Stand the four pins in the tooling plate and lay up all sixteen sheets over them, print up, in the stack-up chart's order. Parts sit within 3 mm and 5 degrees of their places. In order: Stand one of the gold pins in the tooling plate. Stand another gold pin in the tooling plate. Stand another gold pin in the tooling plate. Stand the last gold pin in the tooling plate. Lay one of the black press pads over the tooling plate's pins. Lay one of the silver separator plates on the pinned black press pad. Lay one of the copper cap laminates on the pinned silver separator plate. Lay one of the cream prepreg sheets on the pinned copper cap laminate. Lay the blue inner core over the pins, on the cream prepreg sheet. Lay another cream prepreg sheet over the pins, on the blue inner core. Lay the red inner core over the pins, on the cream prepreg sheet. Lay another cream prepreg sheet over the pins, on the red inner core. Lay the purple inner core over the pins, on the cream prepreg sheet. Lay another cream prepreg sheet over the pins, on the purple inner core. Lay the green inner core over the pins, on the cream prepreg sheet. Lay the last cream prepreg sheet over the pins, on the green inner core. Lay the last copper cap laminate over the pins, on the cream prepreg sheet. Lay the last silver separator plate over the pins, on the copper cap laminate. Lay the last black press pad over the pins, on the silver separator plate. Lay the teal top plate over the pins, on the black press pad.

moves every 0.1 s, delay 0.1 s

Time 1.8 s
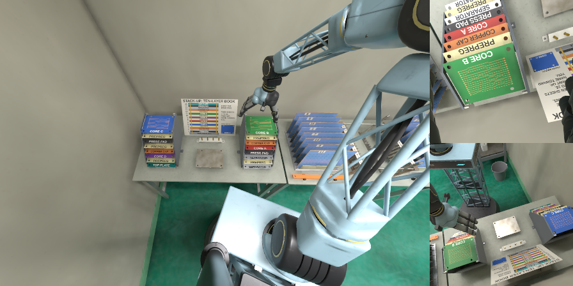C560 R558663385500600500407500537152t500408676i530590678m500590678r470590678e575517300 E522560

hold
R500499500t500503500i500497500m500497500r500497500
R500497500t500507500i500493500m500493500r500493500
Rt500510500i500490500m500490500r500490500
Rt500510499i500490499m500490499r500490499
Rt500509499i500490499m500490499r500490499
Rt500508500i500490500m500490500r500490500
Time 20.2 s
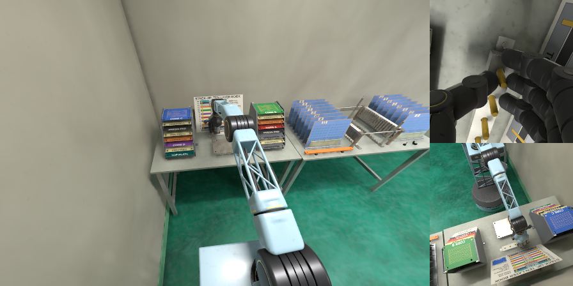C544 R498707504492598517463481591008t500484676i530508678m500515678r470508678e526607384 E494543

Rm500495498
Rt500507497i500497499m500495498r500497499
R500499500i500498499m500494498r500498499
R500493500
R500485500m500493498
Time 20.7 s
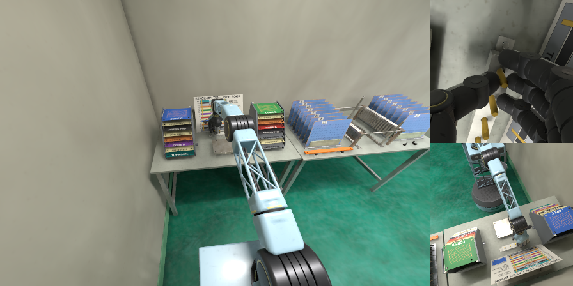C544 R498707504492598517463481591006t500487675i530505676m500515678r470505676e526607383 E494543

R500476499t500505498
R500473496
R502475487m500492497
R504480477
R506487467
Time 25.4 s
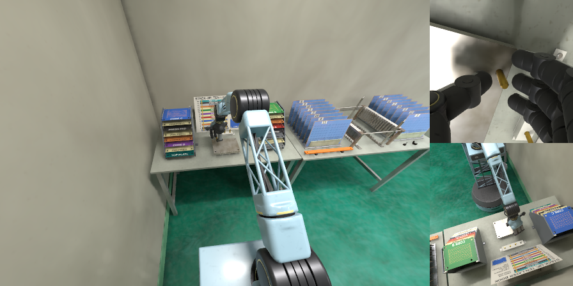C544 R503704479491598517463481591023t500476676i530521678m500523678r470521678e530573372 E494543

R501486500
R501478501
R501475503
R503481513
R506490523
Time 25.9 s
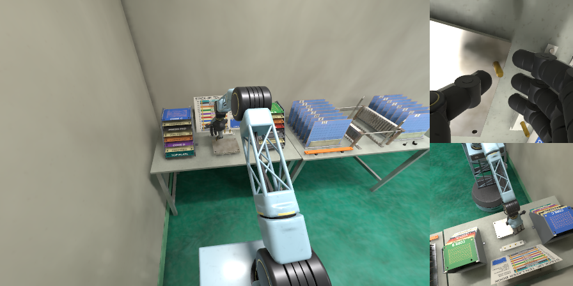C544 R503696480491598517463481591023t500476676i530521678m500522678r470521678e531570370 E494543

R508501535500500499500
R510506543
R510508542
R510508537
R507505528
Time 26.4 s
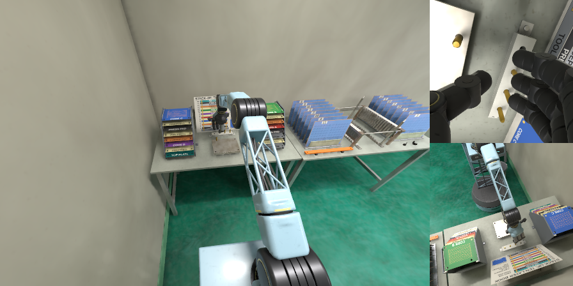C544 R507695497492598517463482591022t500476676i530521678m500522678r470521678e532587378 E494543

R504503519501500499500
R502502510
R501501504
hold
hold
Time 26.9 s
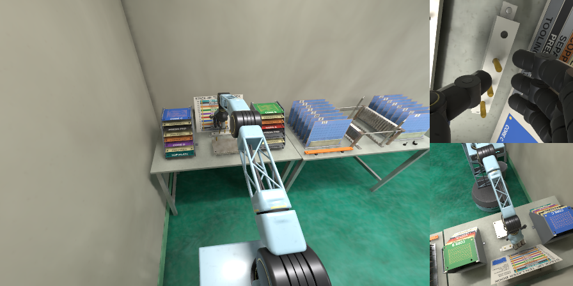C544 R509697506493598517463482591022t500476676i530521678m500522678r470521678e532601383 E494543

R500506500
R500512500500500501500
R500518500
R500518500t500502500i500499500m500498500r500499500
R500515499t500505500i500496500m500495500r500496500
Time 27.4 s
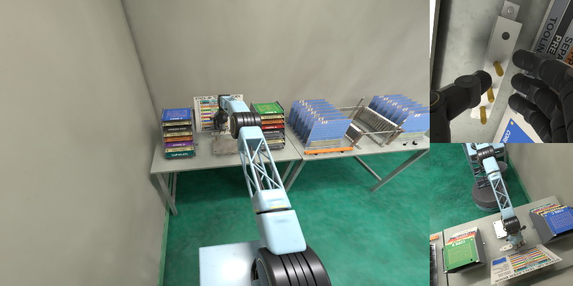C544 R510702506492598517463481591022t500476676i530521678m500522678r470521678e533604384 E494543

R500512499m500495500
R501508500t500505500i500496500m500494500r500496500
R500505500t500505500i500496500m500494500r500496500
Rt500505500i500496500m500494500r500496500
Rt500505500i500496500m500494499r500496500
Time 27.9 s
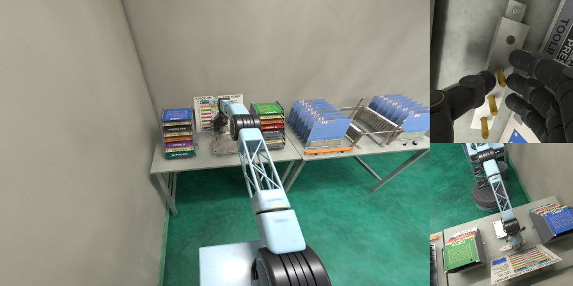C544 R510707506492598517463481591010t500482676i530516678m500515678r470516678e533607384 E494543

Rt500499500i500496500m500499499r500496500
Rt500499500i500496500r500496500
Ri500496500r500496500
Ri500496500r500496500
Rt500502499i500501500r500501500
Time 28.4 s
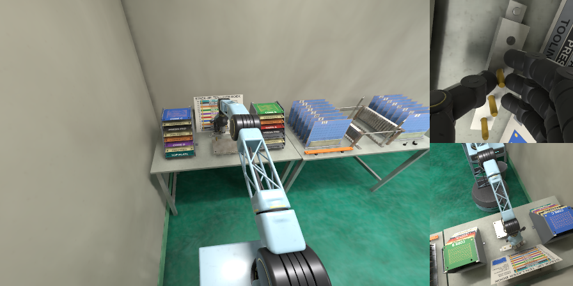C544 R509707506492598517463481591008t500483676i530511678m500514678r470511678e533606384 E494543

Rt500505498i500500499m500498499r500500499
R500498500t500508497i500499499m500496499r500499499
R500492500t500509497i500497499m500495499r500497499
R501485500m500494498
R501477499m500493497
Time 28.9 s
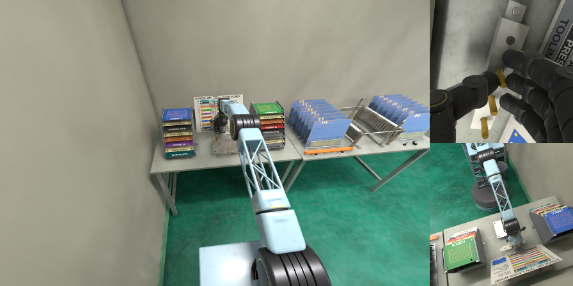C544 R509706506492598517463481591006t500486675i530509677m500515679r470509677e533606384 E494543

R503474498i500498500m500491497r500498500
R510474493t500505498
R519480486
R530488478
R538495471
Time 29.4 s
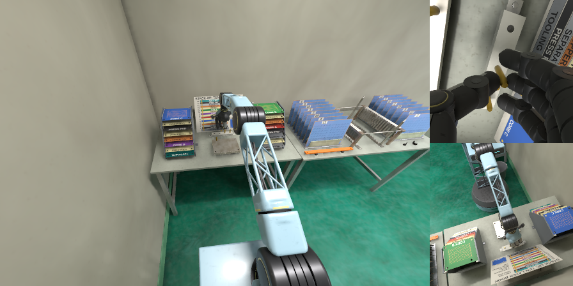C544 R514695503492598518463481591005t500487675i530506677m500515679r470506677e535593381 E494543

R542498469
R541499470
R535502474
R529505478
R519506485
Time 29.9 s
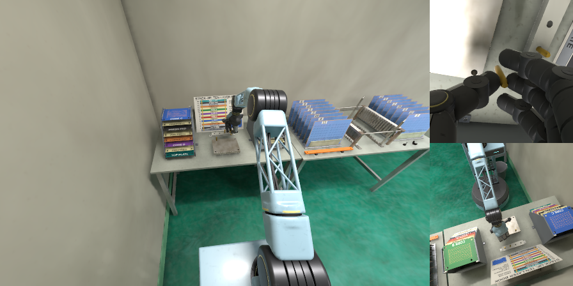C544 R534694489492598518463480591005t500487675i530506677m500515679r470506677e547573373 E494543

R512506490
R506504495
Rm500490497
hold
hold
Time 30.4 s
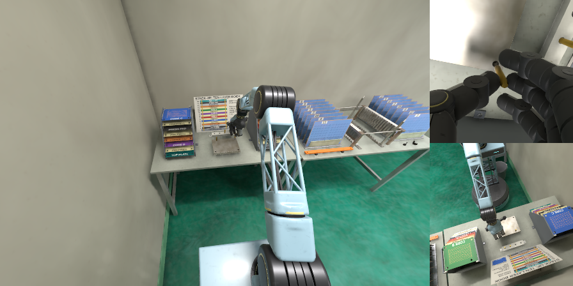C544 R540696484492598517463481591005t500486675i530506677m500515679r470506677e551570372 E494543

hold
R500502500
R500504500501500501500
R501505500501500502500
R502505500
R501506499500500501500
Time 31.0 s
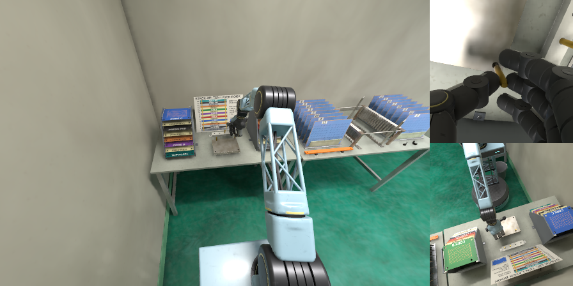C544 R540698484491598518464480591005t500486675i530506677m500515679r470506677e552571372 E494543

R499506499
R499504499
R500503500m500490496
R500504500
R500504500
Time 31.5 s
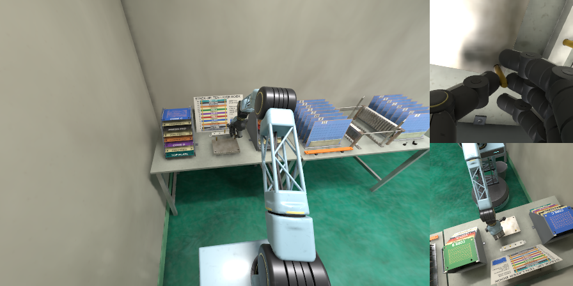C544 R540700484490598518464479591005t500486675i530506677m500515679r470506677e552572373 E494543

R500505500
R500505500
R500505500
R500504500
R500503500
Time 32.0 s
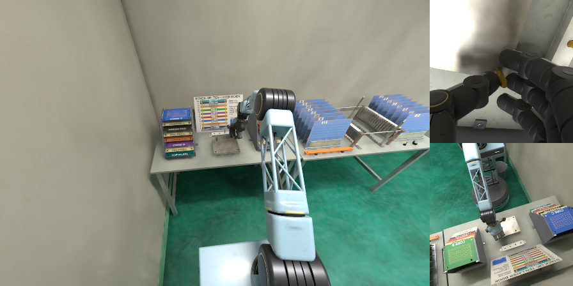C544 R540703484490598518464480591005t500486675i530506677m500514679r470506677e552574373 E494543

hold
hold
Rt500504499m500492497
Rt500501500m500497499
Rt500499500m500501500
Ri500501500r500501500
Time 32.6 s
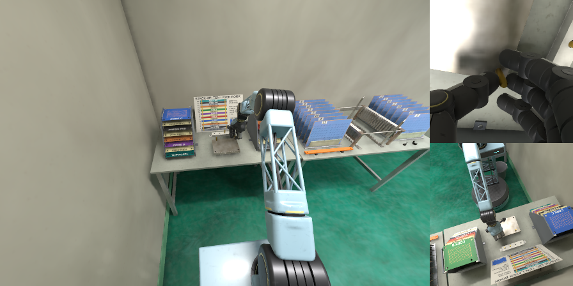C544 R540704484490598518464479591007t500485676i530506677m500515679r470506677e553574374 E494543

Rt500499500i500502500m500501500r500502500
Rt500499500
Rt500497500i500504500m500503500r500504500
Rt500492500i500510501m500506499r500510501
Rt500491500i500513501m500507499r500513501
Rt500493500m500504499
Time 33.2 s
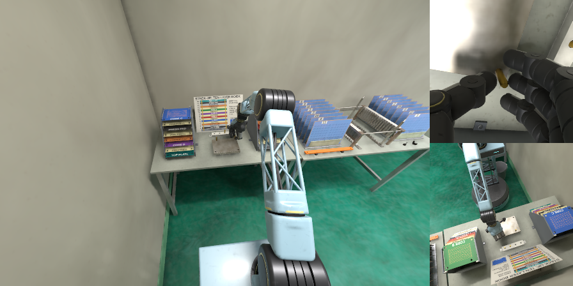C544 R540704484490598518464479591016t500481676i530512677m500520679r470512677e553574374 E494543

Rt500497500m500501500
hold
R500498500i500502500m500499500r500502500
R500491500
R499482500
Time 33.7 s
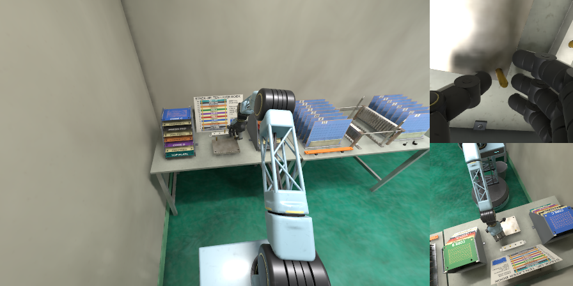C544 R540703484490598518464480591023t500476676i530521678m500522678r470521678e552573373 E494543

R498476502
R495476505
R489485515
R481494525500500499500
R473504534
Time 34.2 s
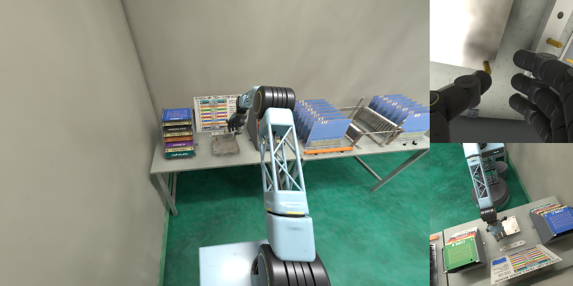C543 R536693489490598518464479591023t500476676i530522678m500522678r470522678e551571372 E494543

R470508538500500499500
R472508536500500499500
R476507530500500499500
R483504521
R489503514501500499500
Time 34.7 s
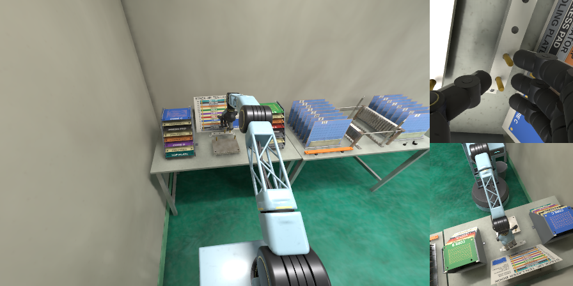C544 R522697506492598517463482591023t500476676i530522678m500522678r470522678e540598383 E494543

R495501507
hold
hold
hold
R500507500
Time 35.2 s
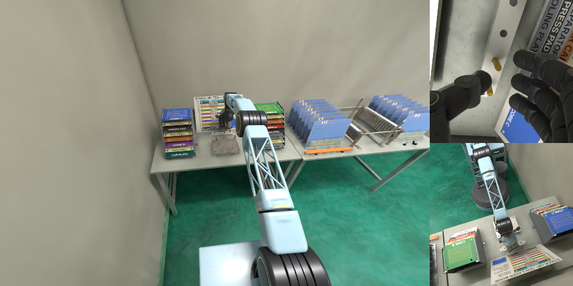C544 R521697508493598518463481591023t500476676i530522678m500522678r470522678e538601384 E494543

R500513499500500501500
R500518499
R500518500t500501500i500499500m500498500r500499500
R500515500t500504500i500496500m500495500r500496500
R500512500m500495500
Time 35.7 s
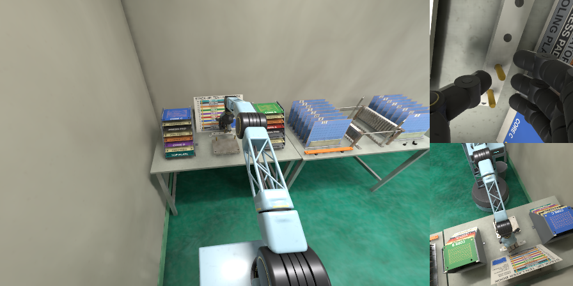C544 R521704507492598517463481591021t500476676i530521678m500521678r470521678e539605384 E494543

R500507500t500504500i500496500m500495500r500496500
R500505500t500504500i500496500m500495500r500496500
Rt500504500i500496500m500495500r500496500
Rt500504500i500496500m500495500r500496500
Rt500504500i500496500m500495500r500496500
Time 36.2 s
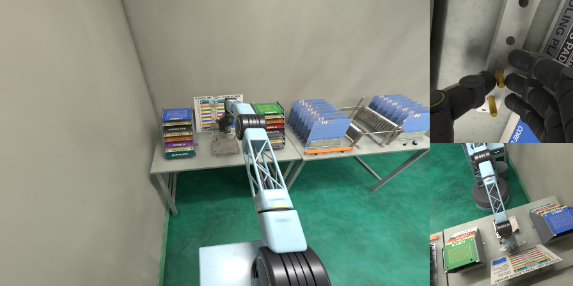C544 R521707507492598517463481591009t500482676i530515678m500514678r470515678e539607385 E494543

Rt500499500i500496500m500499499r500496500
Rt500499500i500496500m500500499r500496500
Ri500496500r500496500
Ri500496500r500496500
Rt500502499i500501500r500501500
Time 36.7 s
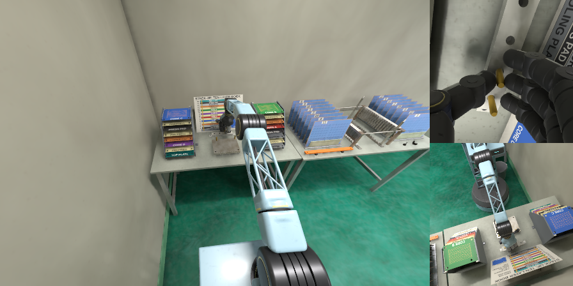C544 R521707507492598518463481591009t500482676i530510678m500514678r470510678e539607385 E494543

Rt500505498i500500499m500497499r500500499
Rt500508497i500499499m500496499r500499499
Rt500508497i500497499m500495498r500497499
Rm500494498
hold
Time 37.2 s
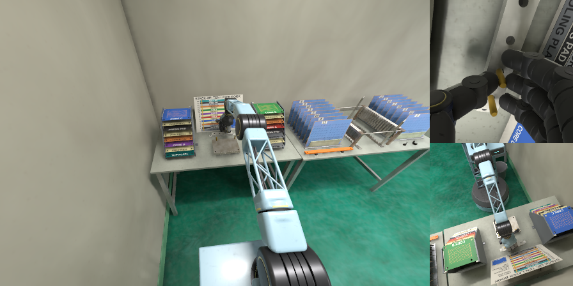C544 R521707507492598517463481591006t500485675i530508677m500514678r470508677e539607385 E494543

Rm500493498
hold
R500498500
R500492500m500492497
R500484499
R500476498
R499473496
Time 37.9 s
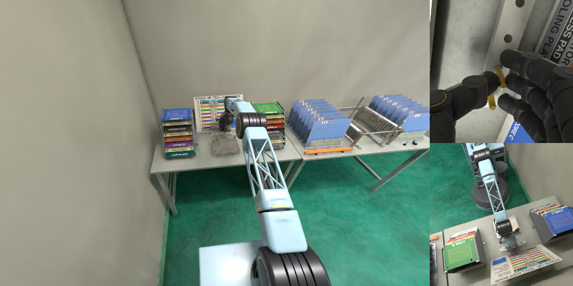C544 R521703507492598518463481591005t500485675i530507677m500514678r470507677e539605384 E494543

R495475487
R491481475
R488488464
R486495458
R484499453
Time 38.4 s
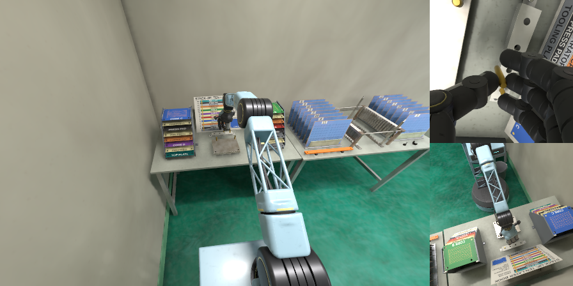C544 R516694494492598518463480591005t500485675i530507677m500514678r470507677e537580376 E494543

R483499450
R483499447
R482499447
R482500449
R483501451
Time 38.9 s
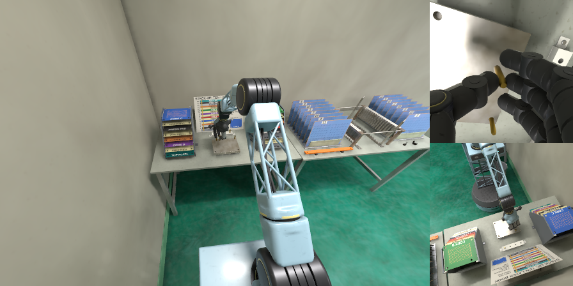C544 R508694470492598519463480591005t500485675i530507677m500514678r470507677e534561365 E494543

R485503456
R487505462
R491506472
R494505481
R497503491
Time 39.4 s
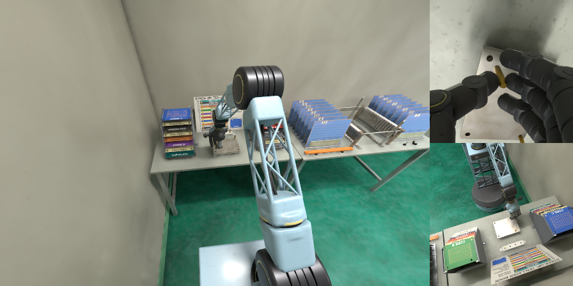C544 R501696450492598518463480591005t500485675i530507677m500514678r470507677e530550356 E494543

R499502496
hold
hold
hold
R500501500t500504499m500491497
R499503500499500501500
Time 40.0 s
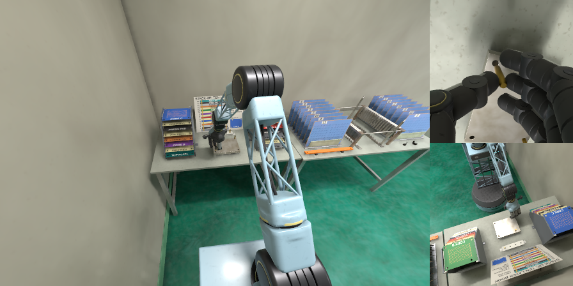C544 R501696449492598518463481591005t500485675i530507677m500514678r470507677e529549355 E494543

R499505500
R500506500499500501500
R500505500
R500505500
R500504500
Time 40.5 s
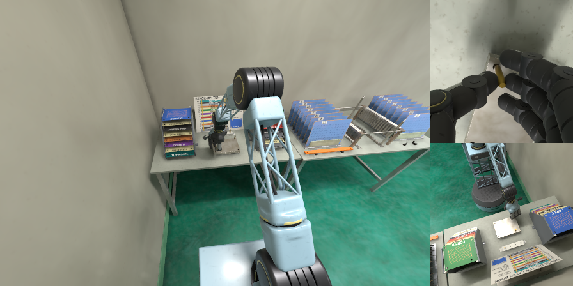C544 R501699449491598516464482591005t500484675i530507677m500513678r470507677e530551357 E494543

R500503500
R500503500
R500504500
R500505500
R500505500
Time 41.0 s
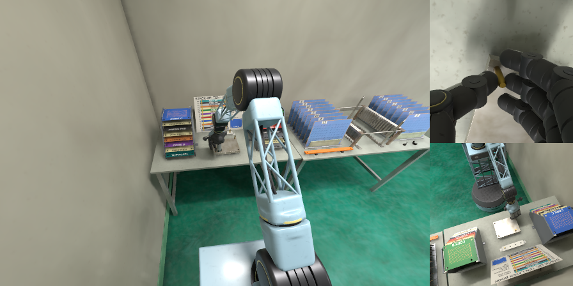C544 R501701449491598516464482591005t500484675i530507677m500513678r470507677e530552358 E494543

R500505499
R500505500
R500504500
hold
hold
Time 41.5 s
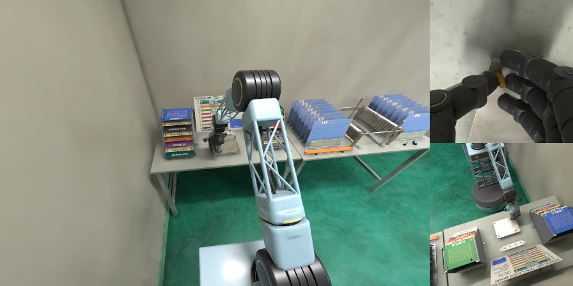C544 R500704449491598516464482591005t500485675i530507677m500513678r470507677e530554359 E494543

hold
Ri500499500r500499500
Rt500502500m500496499
Rt500499500i500501500m500501500r500501500
hold
Rt500499500i500502500r500502500
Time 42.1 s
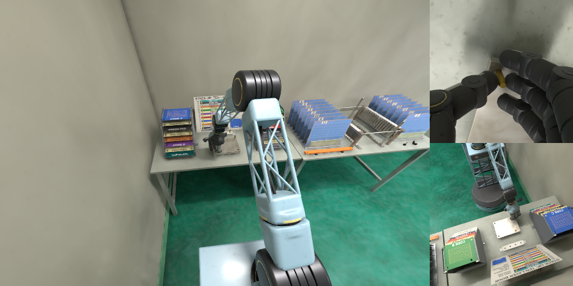C544 R500704449491598516464482591008t500484676i530507676m500515679r470507676e530553359 E494543

Rt500499500i500502500m500501500r500502500
Rt500498500i500503500m500502500r500503500
Rt500493500i500507501m500506500r500507501
Rt500492500i500511501m500507499r500511501
Rt500494500i500510501m500505499r500510501
Rt500498500i500507501r500507501
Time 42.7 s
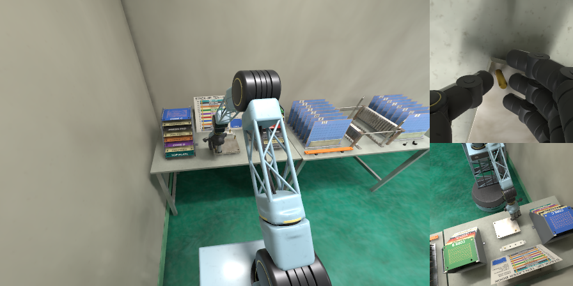C544 R500704449491598516464482591020t500477676i530516677m500520678r470516677e530554359 E494543

hold
Ri500502500r500502500
R500493500
R500484500i500501500r500501500
R501476502
R503475505
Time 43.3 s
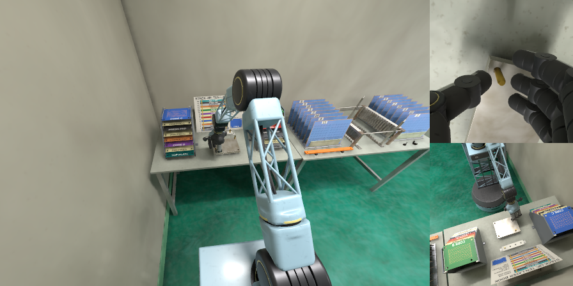C544 R500701449491598516464481591022t500476676i530521678m500522678r470521678e530552357 E494543

R509481516
R515491527
R521499539
R524503547
R526503549501500499500
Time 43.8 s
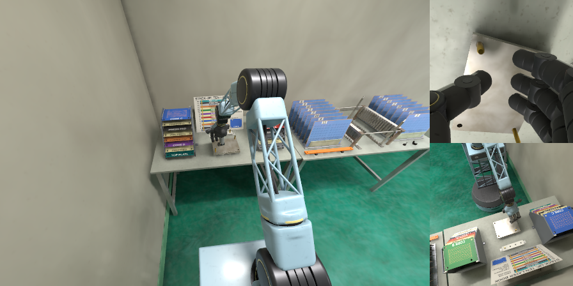C544 R507693462491598516463482591022t500476676i530521678m500522678r470521678e535557362 E494543

R527504550
R526504550
R526504550
R526504550
R525504549
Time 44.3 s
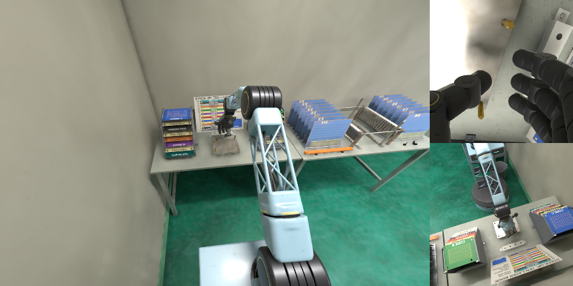C544 R519695485492598516463482591022t500476676i530521678m500522678r470521678e540573373 E494543

R523504544
R520504538502500499500
R515502529
R510501520
R505501511
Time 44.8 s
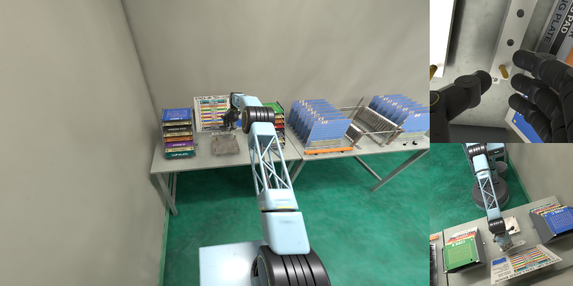C544 R530696506492598517463482591022t500476676i530521678m500522678r470521678e544598383 E494543

hold
hold
hold
hold
R500506500
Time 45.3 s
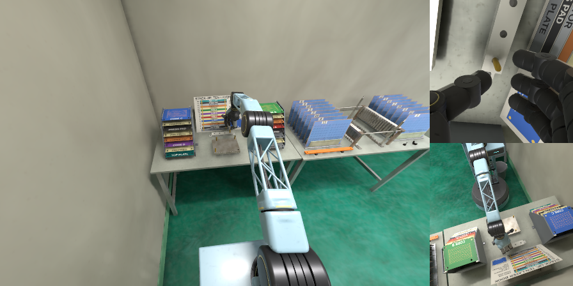C544 R532697509492598517463481591022t500476676i530521678m500522678r470521678e545602384 E494543

R500513499
R500519499
R500519500t500501500i500499500m500499500r500499500
R500516500t500505500i500495500m500496500r500495500
R500512500
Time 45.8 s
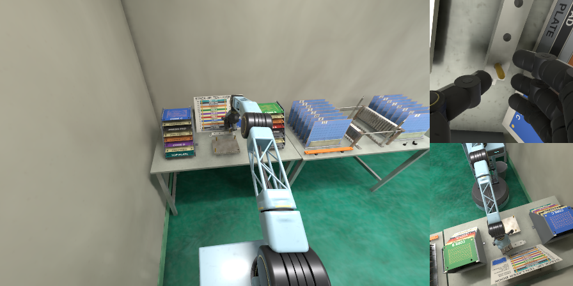C544 R532703509493598518463481591022t500476676i530521678m500522678r470521678e545606385 E494543

R500507500t500505500i500495500m500496500r500495500
R500504500t500505500i500495500m500496500r500495500
Rt500505500i500495500m500496500r500495500
Rt500505500i500495500m500496500r500495500
Rt500505500i500495500m500496500r500495500
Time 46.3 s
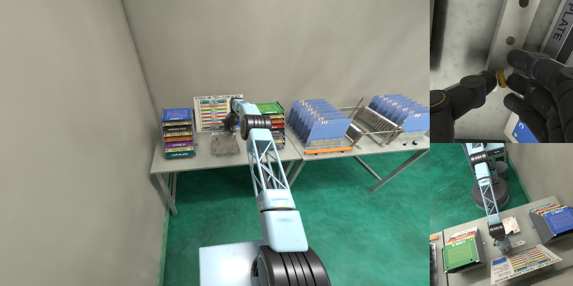C544 R532707509493598518463481591009t500484676i530513678m500516678r470513678e545608385 E494543

Rt500499500i500495500m500501500r500495500
Rt500501500i500500499m500499500r500500499
Rt500504498i500500499m500497499r500500499
Rt500508497i500499499m500495498r500499499
Rt500509496i500497499m500494498r500497499
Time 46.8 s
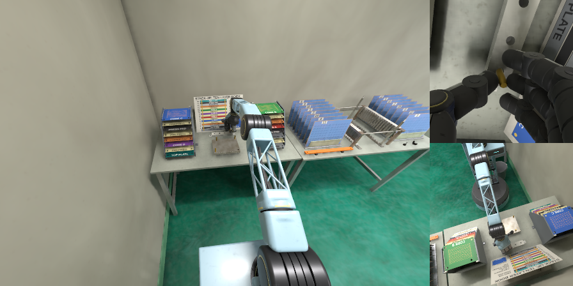C544 R532707509493598518463481591008t500485676i530510677m500516678r470510677e545608385 E494543

R500499500
R500493500
R500485500t500506498m500493498
R500477499m500492497
R500474496
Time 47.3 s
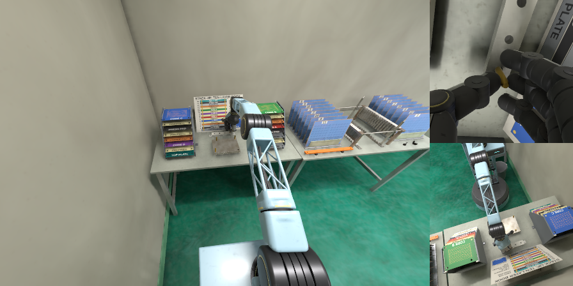C544 R532705509493598518463481591006t500488675i530507676m500516679r470507676e545606385 E494543

R500476488
R500479479
R501487469
R501495462
R503499456
